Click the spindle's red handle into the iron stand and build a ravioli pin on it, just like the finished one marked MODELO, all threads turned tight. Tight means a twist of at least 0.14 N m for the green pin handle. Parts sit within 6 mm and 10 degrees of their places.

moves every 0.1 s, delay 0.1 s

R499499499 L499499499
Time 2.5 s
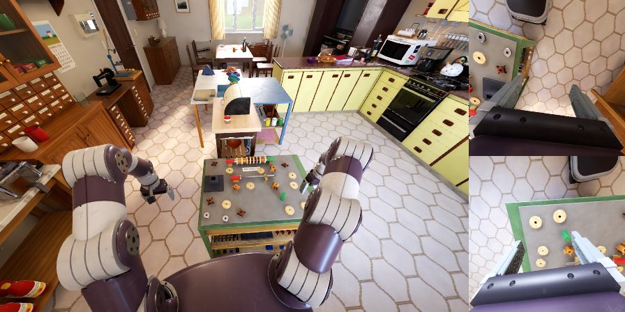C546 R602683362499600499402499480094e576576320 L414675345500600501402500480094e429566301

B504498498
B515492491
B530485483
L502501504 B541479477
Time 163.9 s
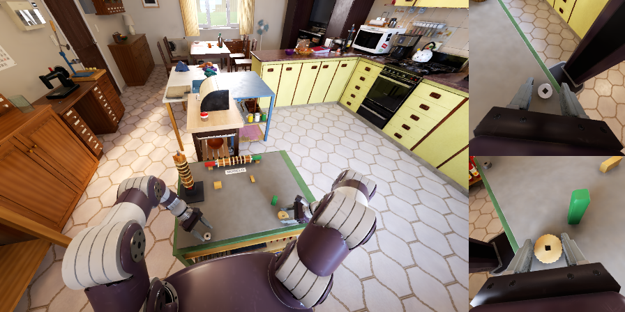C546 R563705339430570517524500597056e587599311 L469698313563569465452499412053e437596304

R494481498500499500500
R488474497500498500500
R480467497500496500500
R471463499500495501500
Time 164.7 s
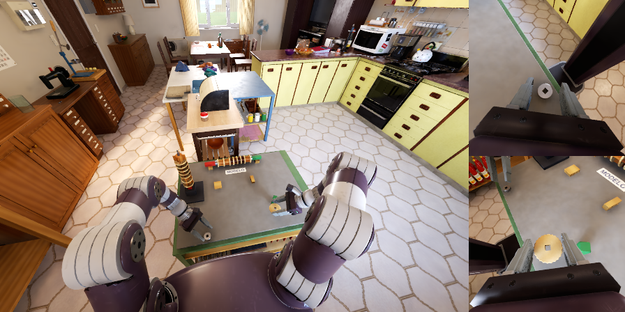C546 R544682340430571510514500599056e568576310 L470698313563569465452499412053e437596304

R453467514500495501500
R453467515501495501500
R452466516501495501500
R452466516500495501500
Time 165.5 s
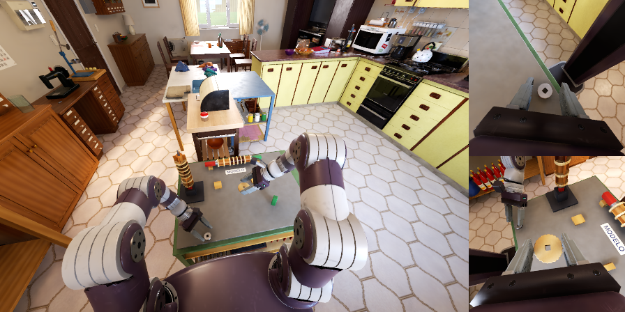C546 R505655353429570499499500600056e543561308 L470698313563569465452499412053e438596304

R453466516500495501500
R453467516500495501500
R453467516501495501500
R453467515501495501500
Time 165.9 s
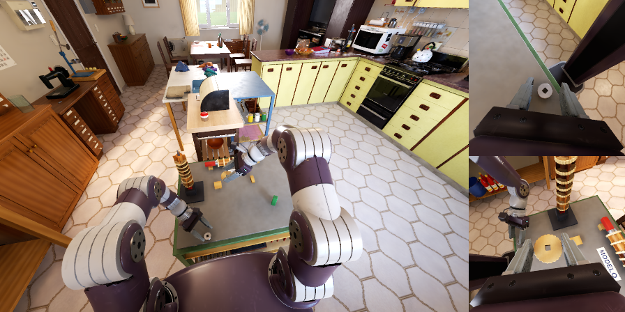C546 R485641360429570493491500600056e534559309 L470698313563569465452499412053e438596304

R452466516500495501500
R453467516500495501500
R454468516500495501500
R455468515501495501500
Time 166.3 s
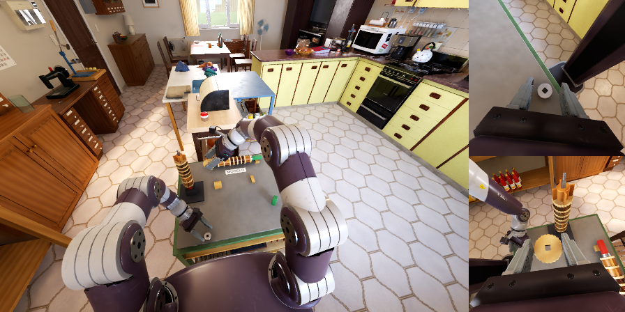C546 R466628366430570488483500599056e525561314 L470698313563569465452499412053e438596304

R460472513501496501500
R467477511500497501500
R477483507500498501500
R485488505
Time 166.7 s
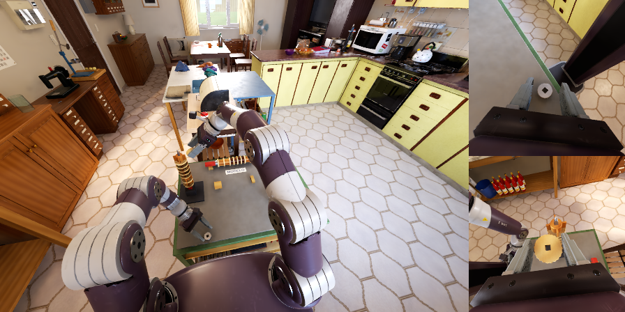C546 R450617372431570483477500597056e518566319 L470698313563569465452499412053e438595304

R493494502
hold
hold
R501499499
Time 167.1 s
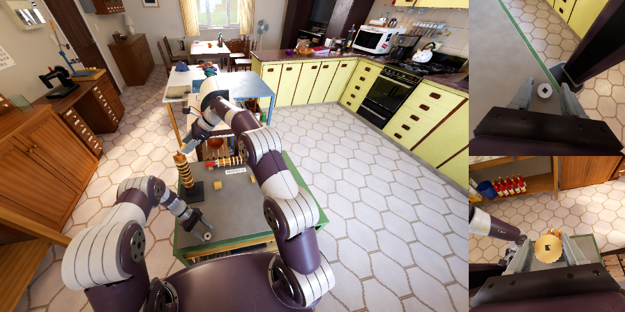C546 R447615373430570484477500597056e517567320 L470698313563569465452499412053e438596304

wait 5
R502499499
hold
hold
hold
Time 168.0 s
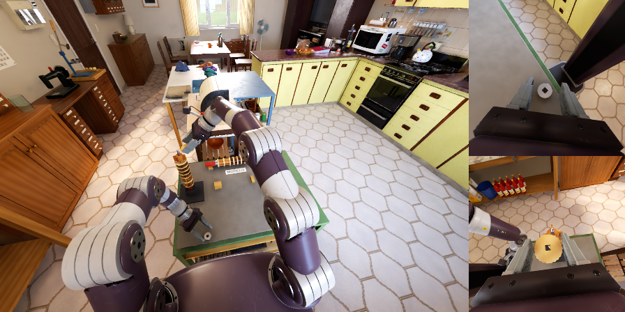C546 R448615373430570484477500597056e517567320 L470698313563569465452499412053e438596304

R496499499 L502503499
R490499499 L504508498
R482500500 L504512498
R477501501 L503514498
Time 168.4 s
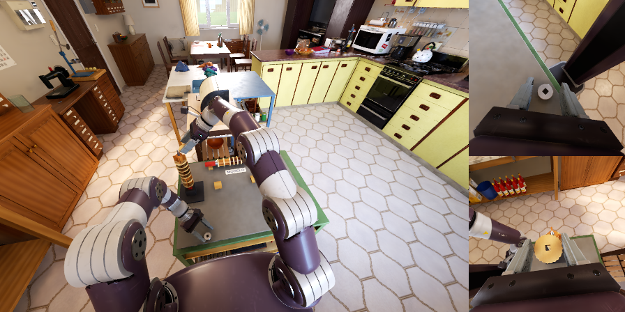C546 R443615373431570483477500597056e514569321 L471701312563569465452499412053e438598305

R477502501 L503512498
R482503500 L502507498501499500477
R491505499 L501502499
R497507499
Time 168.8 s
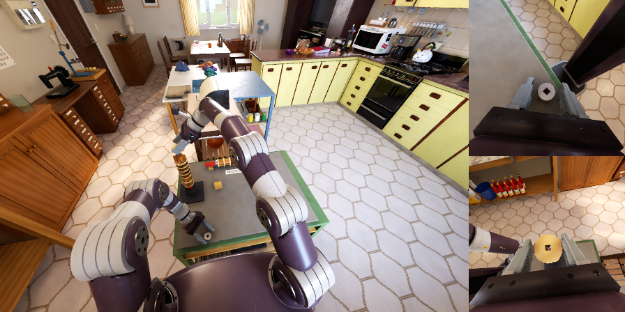C546 R436617373431570483477500597056e510574323 L472705312564569466453500412053e439601305

R500506499
R501505499
hold
hold
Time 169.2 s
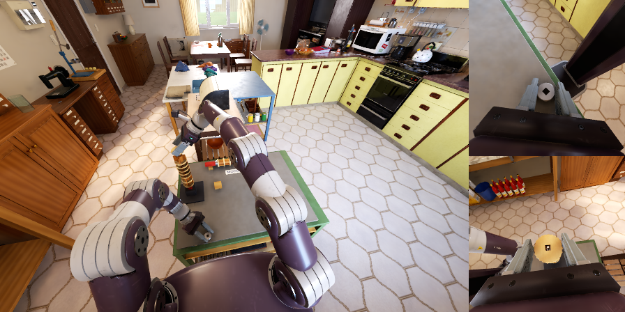C546 R435620374430570483477500597056e510575323 L472705312564569466453500412035e439601305

L500499499500500501493
L500499499500500501504
hold
hold
R501501499 L501494500
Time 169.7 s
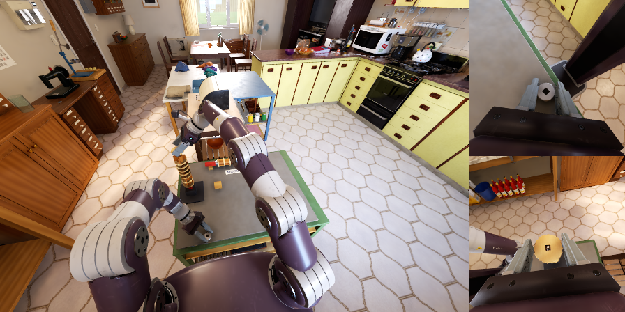C546 R435620374430570484477500597056e510575323 L471705312563570466453500412035e439601305

R500503498 L500488500
R500505498 L498479502500498500500
R501506498 L495470504500495500500
R501507499 L491460509499492500500
